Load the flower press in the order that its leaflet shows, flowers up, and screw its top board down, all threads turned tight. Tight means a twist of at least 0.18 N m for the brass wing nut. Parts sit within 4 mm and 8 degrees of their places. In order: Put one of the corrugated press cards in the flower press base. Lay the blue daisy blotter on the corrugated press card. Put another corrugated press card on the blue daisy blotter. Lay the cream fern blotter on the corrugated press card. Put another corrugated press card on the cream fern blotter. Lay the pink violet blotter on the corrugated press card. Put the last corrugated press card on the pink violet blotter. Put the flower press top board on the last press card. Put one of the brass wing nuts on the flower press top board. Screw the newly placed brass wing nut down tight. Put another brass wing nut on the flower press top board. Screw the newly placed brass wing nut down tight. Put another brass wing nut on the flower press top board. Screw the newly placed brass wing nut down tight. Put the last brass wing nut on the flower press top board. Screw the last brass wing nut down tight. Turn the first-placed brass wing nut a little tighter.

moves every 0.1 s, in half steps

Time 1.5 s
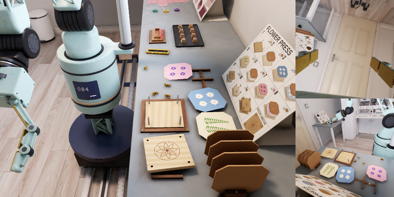C541 R400603321493539408599512497176e408455425

hold
B498500500
B491500500
B482500500
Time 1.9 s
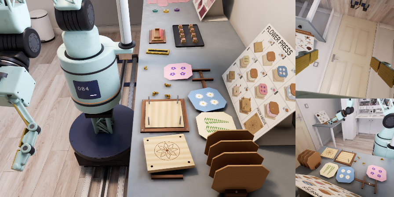C541 R400604323493539408599512497176e408455427

B473500500
B465500500
B458500500
B451499500
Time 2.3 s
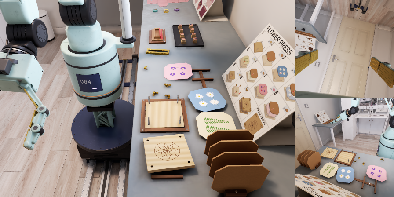C541 R400604339493539408599512497176e408455441

B445499500
B441500500
B438500500
B436500500
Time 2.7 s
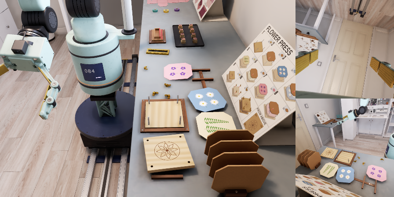C541 R400604362493539408599512497176e408455466

B434500500
B434499500
B436499500
B439500500
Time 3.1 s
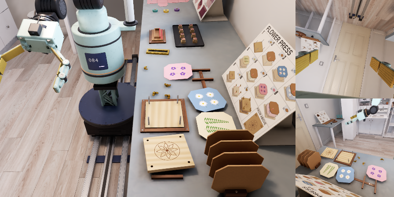C541 R400603391493539408599512497176e408455495

B442500501
B446500501
B453500500
B460500500
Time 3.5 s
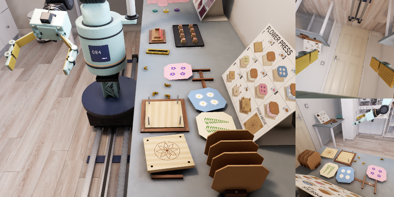C541 R401603416493539408599512497176e409455518

B467500500
B475499500
B484500500
B493501500
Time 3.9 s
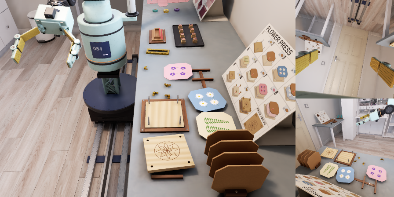C541 R402603426493539408599512498176e409455530

hold
hold
hold
hold
hold
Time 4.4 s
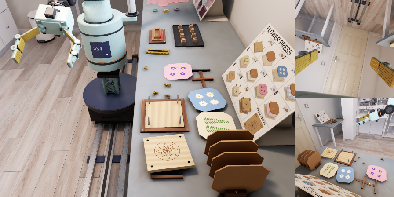C541 R402604426493539408599512497176e409455530

R525504493
R554508485502500500500
R577514478504500501500
R587516476504500501500
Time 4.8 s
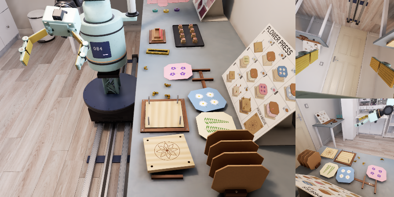C541 R411605423493540409599512498176e417456528

R597520474504500501500
R599522474504500499500
R599522474504498499500
R599526474504498499500
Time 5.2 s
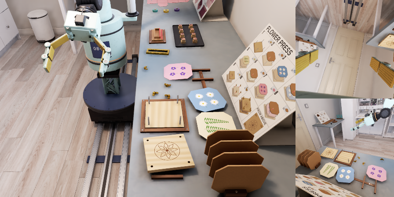C541 R432610417492543410599513498176e433460525

R599524474504498499500
R599526474504498497476
R599524474504498497500
R599526476504498497500
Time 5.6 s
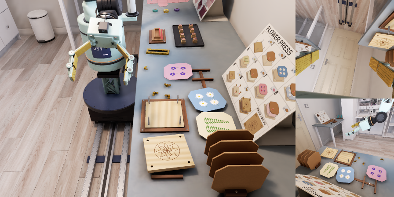C541 R451615412493545411599512498172e448465521

R597526476504498497500
R597526474504498497500
R597526474504498497500
R598524472503498495500
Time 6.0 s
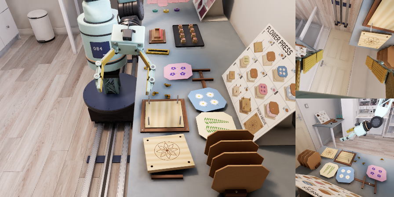C541 R473621407493547412599511498152e462472519

R599526474503498495500
R599526474503498495500
R597526474504498497500
R596524472504498497500
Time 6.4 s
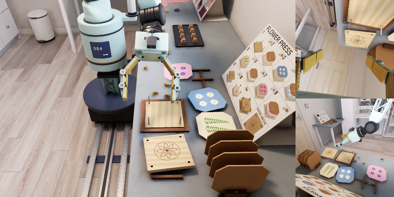C541 R497627400493550413600508497152e475479517

R599526474503498495500
R599526474
R596526472501498496500
R596524472503498495500
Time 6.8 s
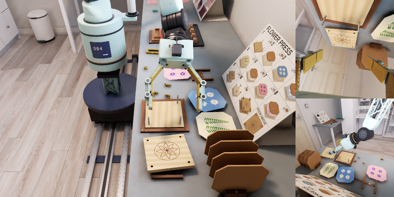C541 R518633394494552415600506497152e488488515

R596524472503496495500
R598522472501496496500
R598522472501496494500
R596520472501496494500
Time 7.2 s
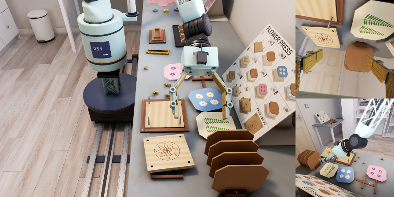C541 R540638389495554416600504497152e499498514

R579516476501496494500
R565510479
R542504485499496496500
R523500491
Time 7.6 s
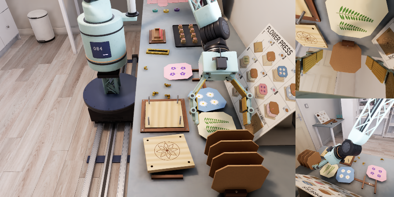C541 R555641385497555417600501497152e505506513

R505498495
R502500498
hold
hold
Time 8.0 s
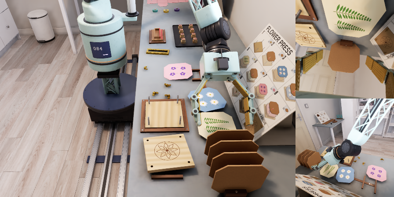C541 R556641384498555416600501498152e505506513

hold
hold
hold
R498500498
hold
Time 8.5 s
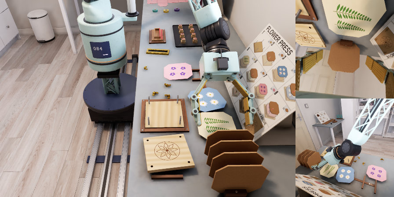C541 R556641384499555416600500499152e505506513

hold
hold
R502512479
R504524458
